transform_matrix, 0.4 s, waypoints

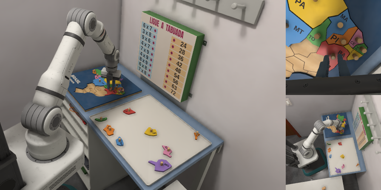R 608 134 808, 0 0 -100, 40 -92 0, 19. Camera -298 -617 1580, 71 41 -57, 56 -82 10
matrix: 0.916 0.402 0.001 0.608 0.402 -0.916 -0.001 0.134 0.001 0.001 -1.000 0.808; gripper: 0.019

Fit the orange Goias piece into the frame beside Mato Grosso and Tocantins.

matrix: 0.865 0.502 0.002 0.568 0.502 -0.865 -0.001 0.101 0.001 0.002 -1.000 0.838; gripper: 0.030
